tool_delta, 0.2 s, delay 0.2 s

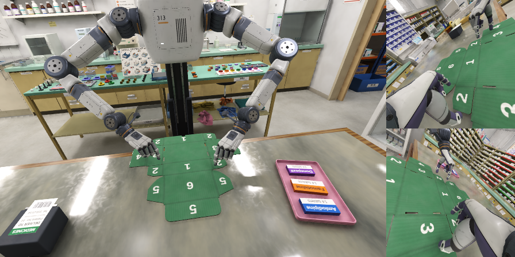R -222 533 621, 21 97 -7, 85 -22 -47, 49, tips 16 3 124, 15 91 125, 7 44 74, -10 40 66, -22 39 60. L 101 536 585, -17 98 -11, 70 20 69, 48, tips 15 -4 123, 15 -91 126, 6 -43 75, -10 -40 66, -21 -38 60. Base. Camera 569, -3 53 85, 100 5 0

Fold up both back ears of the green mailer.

R459520514511502499488t500510486i500492490m500500500r500500501l501500500 L496507508491502502490t500492488i500508487m500500500r500500501l500499500 B500500500
